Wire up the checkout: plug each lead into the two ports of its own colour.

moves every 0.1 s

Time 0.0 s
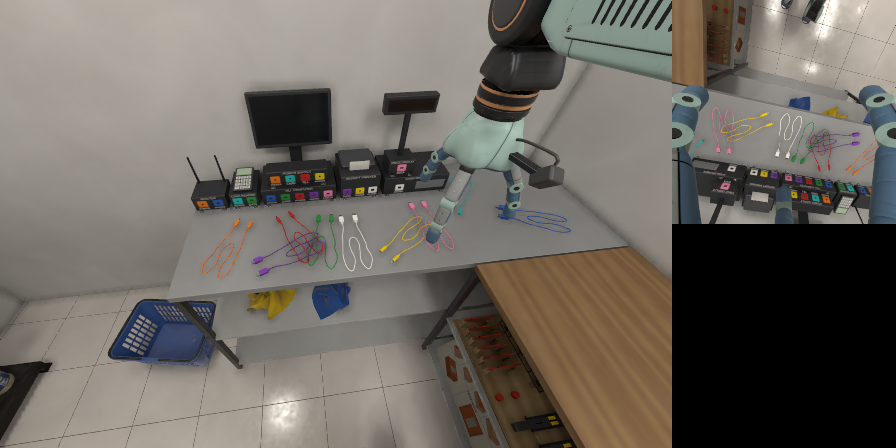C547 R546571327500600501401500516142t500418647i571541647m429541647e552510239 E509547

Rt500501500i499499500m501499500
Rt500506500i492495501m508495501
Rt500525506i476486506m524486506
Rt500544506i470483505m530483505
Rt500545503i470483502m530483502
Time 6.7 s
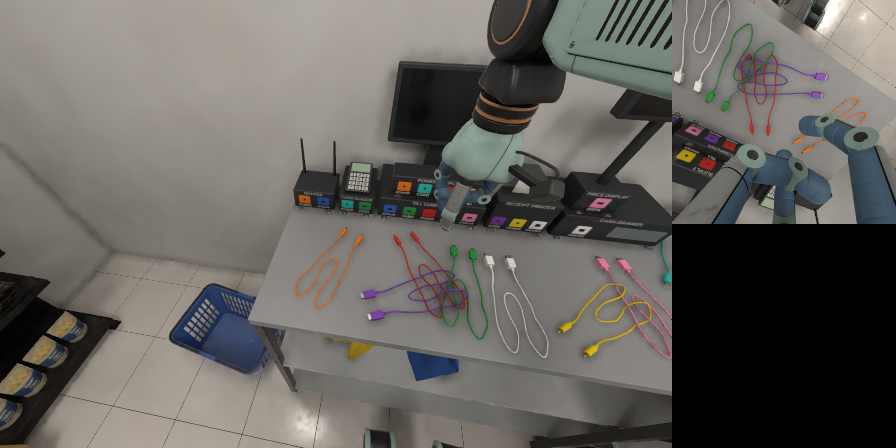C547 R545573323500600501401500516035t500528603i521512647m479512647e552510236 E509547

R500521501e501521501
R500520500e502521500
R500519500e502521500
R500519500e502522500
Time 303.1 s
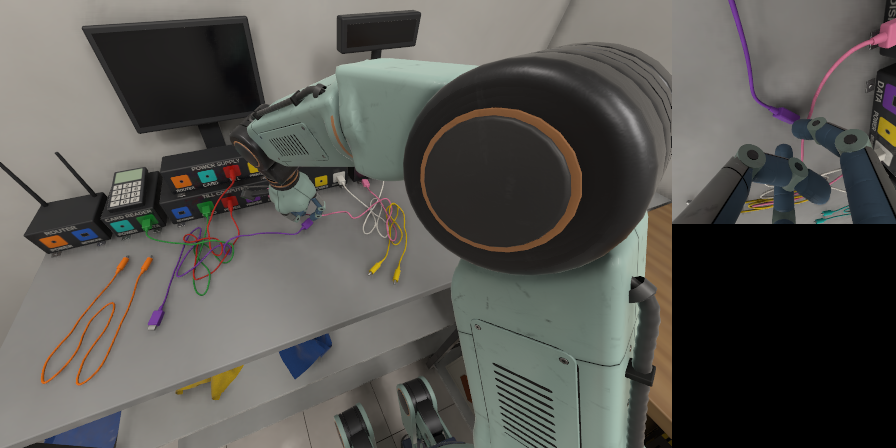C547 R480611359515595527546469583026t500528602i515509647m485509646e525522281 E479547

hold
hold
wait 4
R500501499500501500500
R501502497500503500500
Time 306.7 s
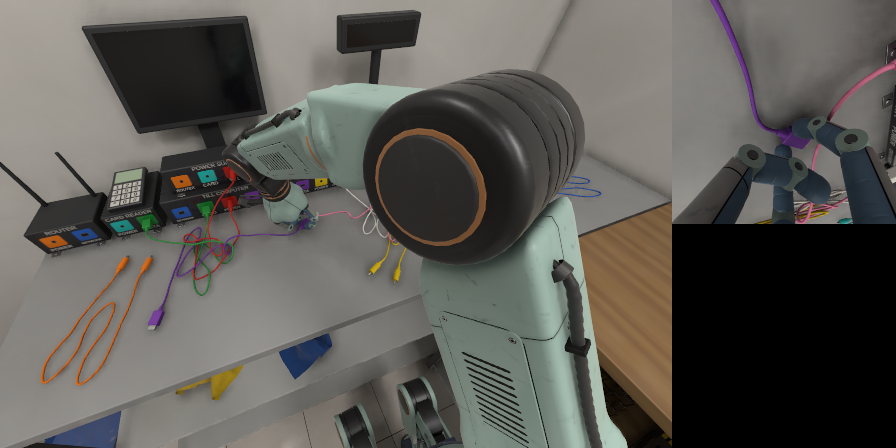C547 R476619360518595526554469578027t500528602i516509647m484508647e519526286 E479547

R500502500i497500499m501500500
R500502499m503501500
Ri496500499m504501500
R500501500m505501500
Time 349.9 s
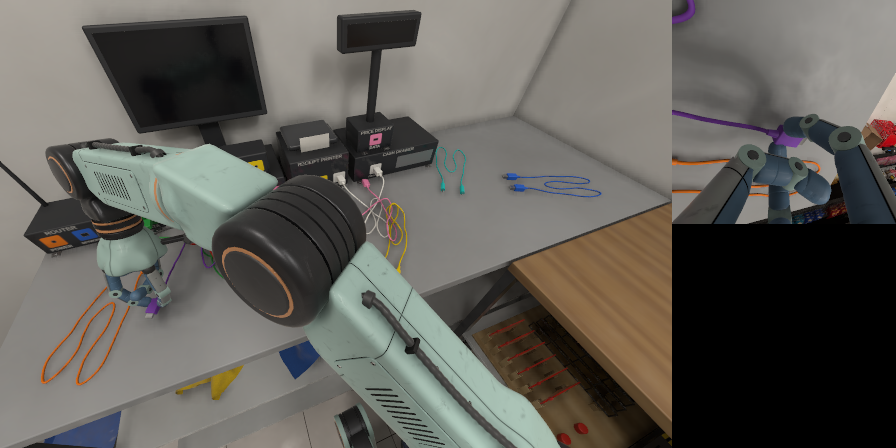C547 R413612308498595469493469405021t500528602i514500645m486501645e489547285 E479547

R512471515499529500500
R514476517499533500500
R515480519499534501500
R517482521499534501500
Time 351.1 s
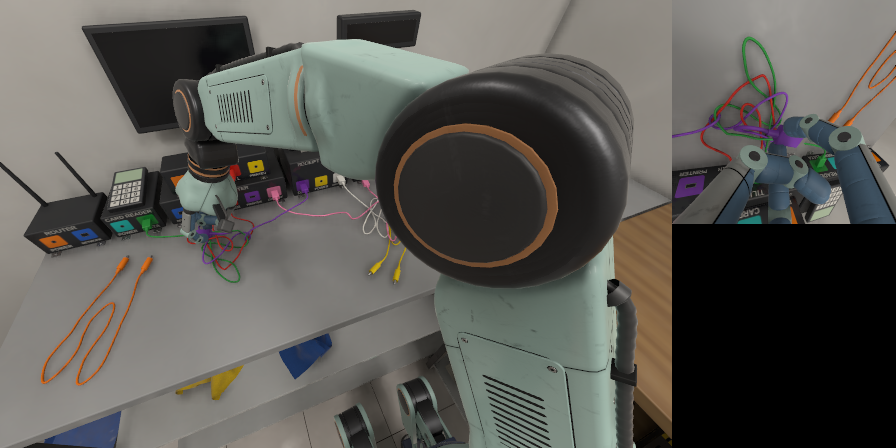C547 R435597337463593500407463501021t500528603i514500645m486501645e520523280 E479547

R519504523501534500500
R518506523501534501500
R518510523501534501500
R516512522501534501500
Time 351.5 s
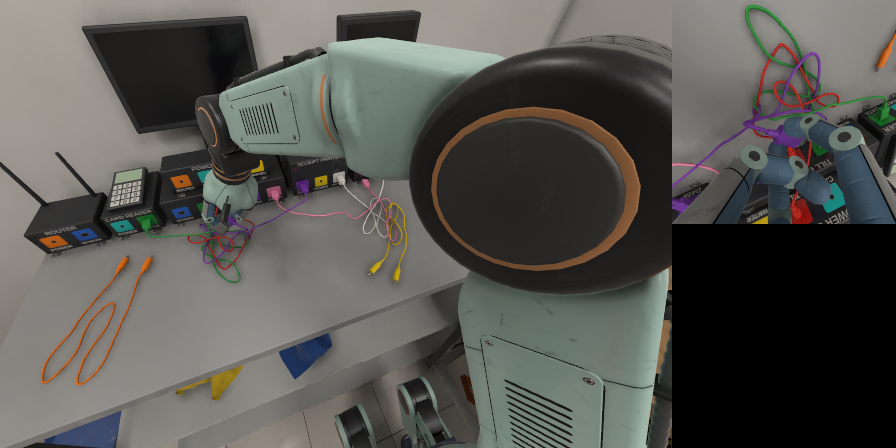C547 R443600348467592519420462546021t500528602i514500645m486501645e524520278 E479547

R515514520501534501500
R514516520501534500500
R511518522501533500500
R506517524502531500500
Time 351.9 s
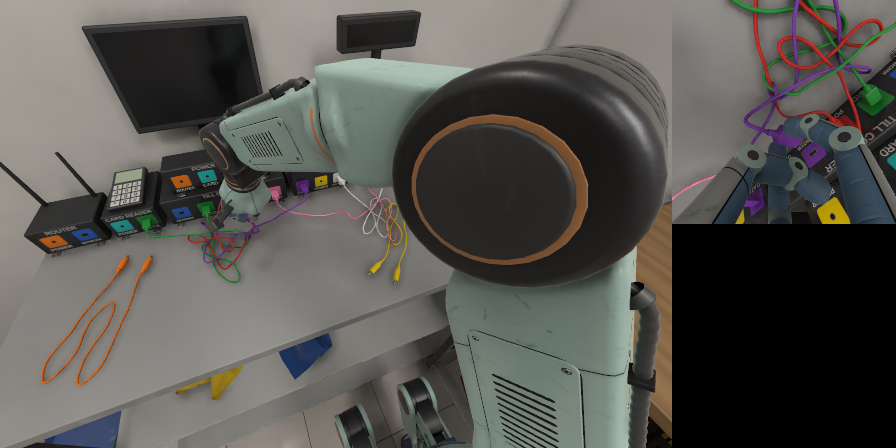C547 R449607358479592534451460578021t500528602i514500645m486501645e522521280 E479547

R501516526501525500500
R498515527501518500500
R496511522501509500500
R496506514501503500500
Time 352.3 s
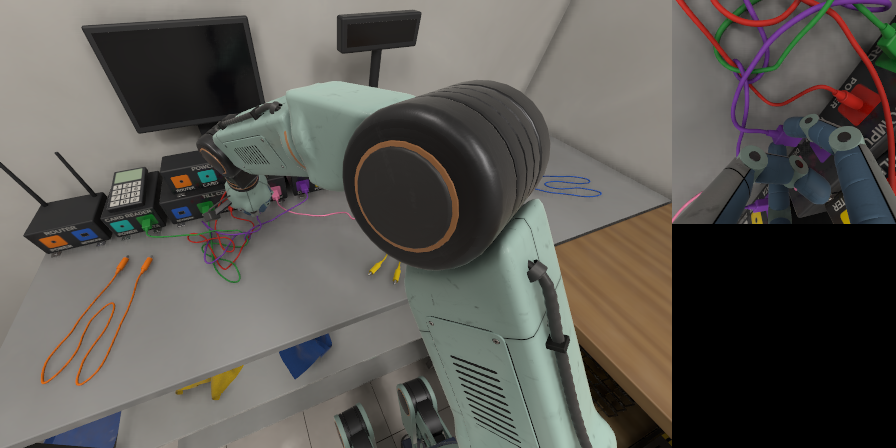C547 R448612368487591538469459586021t500528602i514500645m486501645e516528286 E479547

R498502506
R500501502
hold
hold
hold
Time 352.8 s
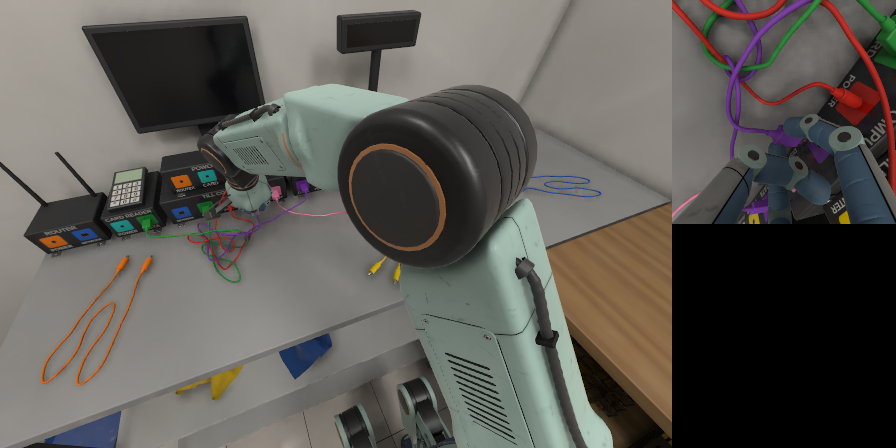C547 R448613369487591539470459586021t500528602i514500645m486501645e515529287 E479547

R498499503
R497498505500501500500
R496498506
R496499506500501499500
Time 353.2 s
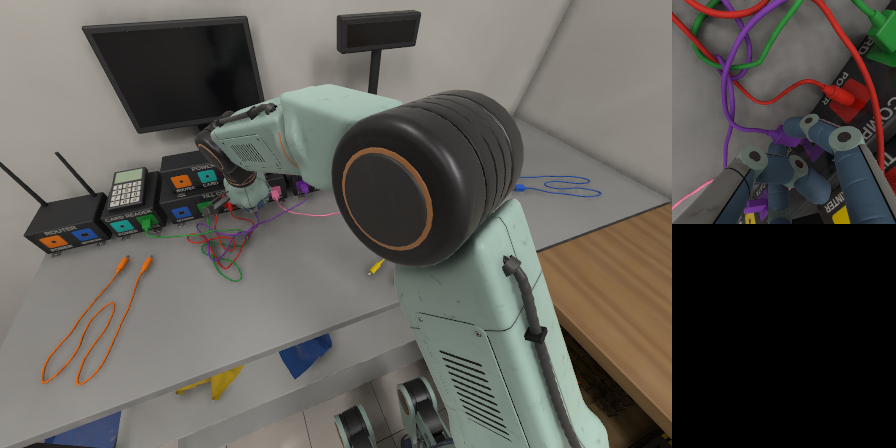C547 R446612371487591539471459586021t500528603i514500645m486501645e514530288 E479547

R497499506
R498499506
R498500506
R498501505
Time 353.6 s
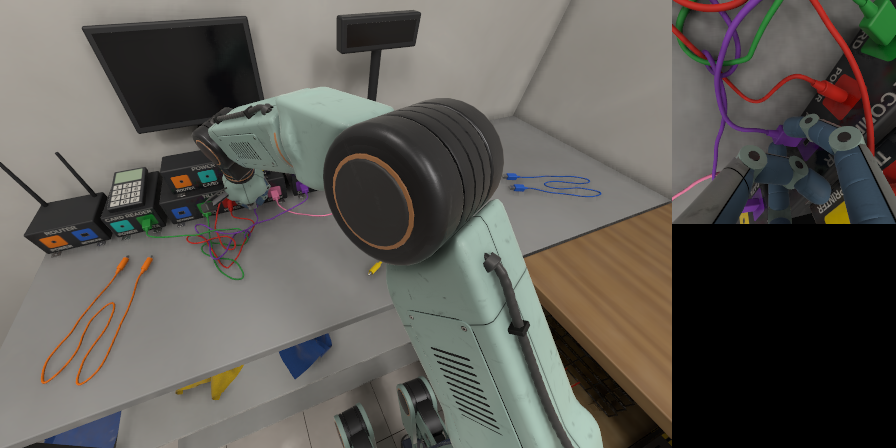C547 R445612373488591539471460587021t500528602i514500645m486501645e512532290 E479547

R498500504
R499499504
R499500504501500501500
R498500505502500501500
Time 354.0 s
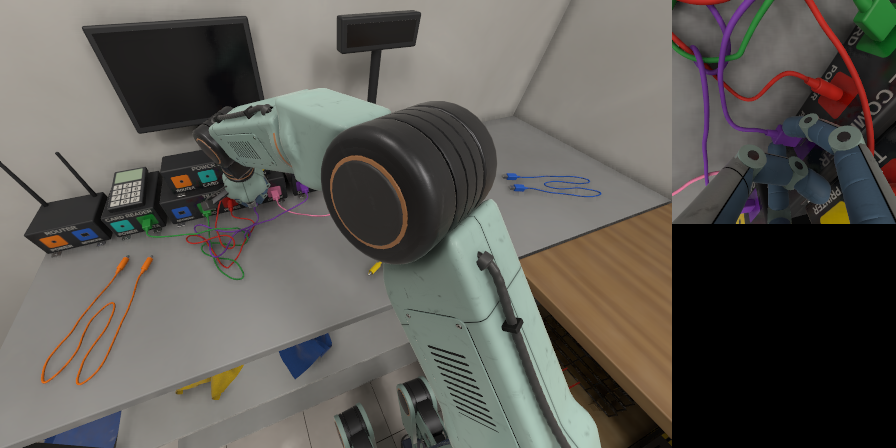C547 R445612375488591540471458586021t500528603i514499644m486500644e512533291 E479547

R498500505503500501500
R498500504503500501500
hold
hold
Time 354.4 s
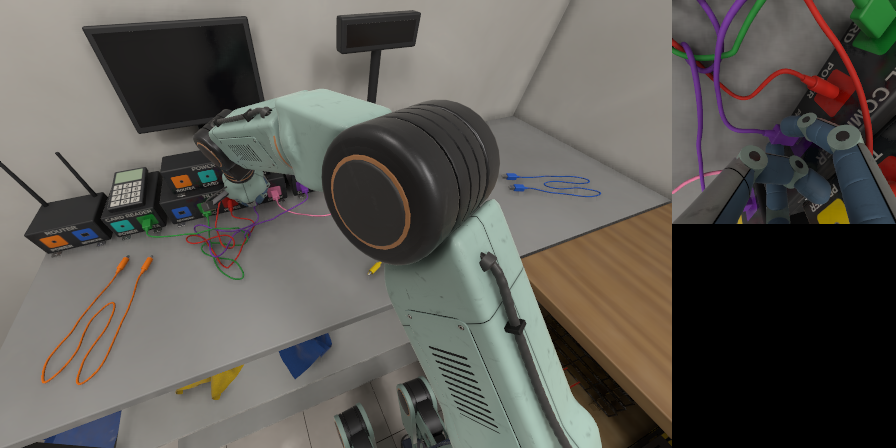C547 R445612376487590542471456585022t500528602i514497644m486498644e512532291 E479547

R499500504501500501500
R498501505502500501500
R497501505503500501500
R497500504
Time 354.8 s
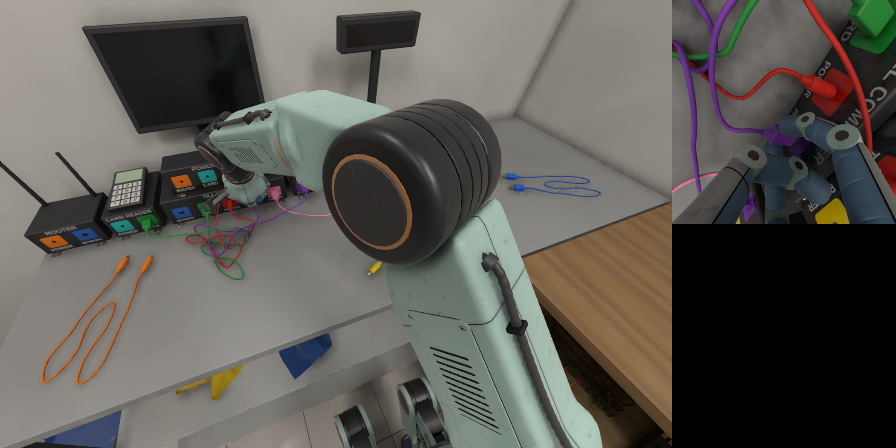C547 R444612377486588545471453584022t500528602i514496643m486496643e512532290 E479547

R498498504502500501500
R499498505502500501500
R500500505
R501503506501500501500
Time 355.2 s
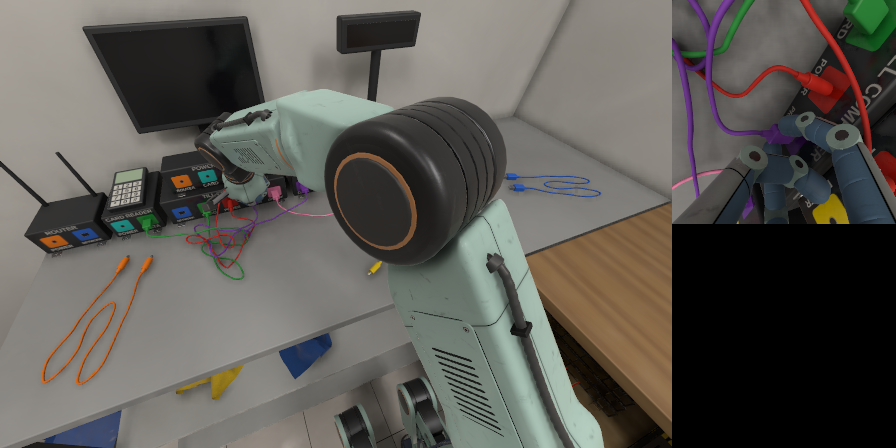C547 R444611377485587546472451583022t500528603i514495643m486495643e512532290 E479547

R499505505502500501500
R497505505
R496503505
R497500505501500501500
